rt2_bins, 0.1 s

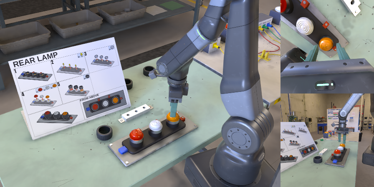R 353 85 956, 0 1 -100, 89 -46 0, 55. Base. Camera -429 561 1700, 74 -32 -60, -38 -92 2

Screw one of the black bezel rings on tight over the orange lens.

0 144 130 132 134 128 138 128 128 128 128
